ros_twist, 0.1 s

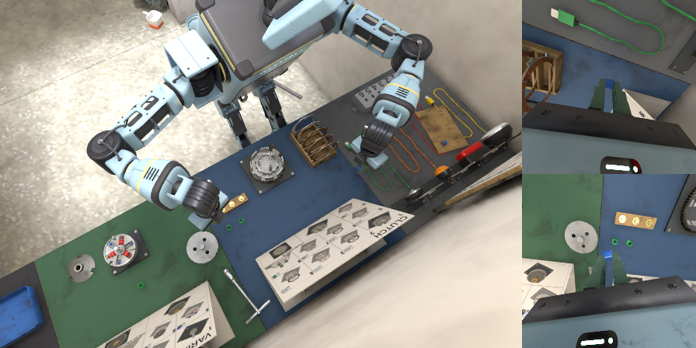R 428 -440 177, -1 0 -100, -28 96 1, 13. L 548 68 103, 7 -2 -100, 100 4 7, 14. Base. Camera 686 -441 1053, -31 21 -93, 58 82 -1

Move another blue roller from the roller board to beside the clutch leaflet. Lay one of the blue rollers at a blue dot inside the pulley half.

right_twist: {linear: {x: -0.068, y: -0.229, z: 0.000}, angular: {x: 0.01, y: 0.00, z: -0.74}}
right_gripper: {position: 0.000}
left_twist: {linear: {x: -0.009, y: -0.235, z: -0.029}, angular: {x: 0.06, y: 0.16, z: -0.54}}
left_gripper: {position: 0.000}
cmd_vel: {linear: {x: 0.000, y: 0.000}, angular: {z: 0.00}}
